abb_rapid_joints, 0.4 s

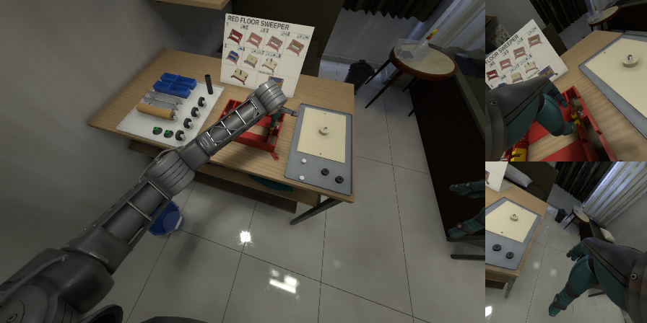R joints 107 92 -89 128 -109 82 -128, 450 -410 1077, -1 0 -100, 96 -29 -1, 96, tips 15 -12 123, 21 106 124, 4 106 125, -13 107 122. L joints 61 8 -47 67 23 -79 38, 714 46 934, 2 -2 -100, -100 2 -2, 23, tips 15 -21 124, 15 -73 125, 7 -44 72, -10 -40 65. Torso joints 299. Base. Head 19 61. Camera 222 21 1445, 45 15 -88, 32 -95 0
T_ROB_R: MoveAbsJ [107.3,91.9,-89.2,127.7,-108.5,82.4,-127.7], vmax, fine, tool0;
T_ROB_R: g_MoveTo 96.0;
T_ROB_R: Set_thumb [14.9,-12.0,123.1];
T_ROB_R: Set_index [21.1,105.6,124.2];
T_ROB_R: Set_middle [3.9,106.3,125.3];
T_ROB_R: Set_ring [-12.5,106.7,121.6];
T_ROB_L: MoveAbsJ [61.0,7.7,-46.7,67.3,23.0,-78.5,38.3], vmax, fine, tool0;
T_ROB_L: g_MoveTo 22.6;
T_ROB_L: Set_thumb [15.0,-20.8,124.4];
T_ROB_L: Set_index [14.5,-72.9,125.3];
T_ROB_L: Set_middle [6.7,-43.8,72.4];
T_ROB_L: Set_ring [-9.8,-39.8,64.9];
Set_torso [299.1];
Set_base [0.0,0.0,0.0];
Set_head [18.5,61.4];

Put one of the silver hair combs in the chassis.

T_ROB_R: MoveAbsJ [107.4,91.8,-89.1,127.7,-108.4,82.6,-127.7], vmax, fine, tool0;
T_ROB_L: MoveAbsJ [65.6,7.6,-46.2,67.8,25.8,-82.9,37.7], vmax, fine, tool0;
T_ROB_L: g_MoveTo 22.7;
T_ROB_L: Set_thumb [15.2,-20.3,124.4];
T_ROB_L: Set_index [14.6,-72.0,125.1];
T_ROB_L: Set_middle [6.7,-43.2,73.8];
T_ROB_L: Set_ring [-9.8,-39.9,65.4];
Set_torso [298.2];
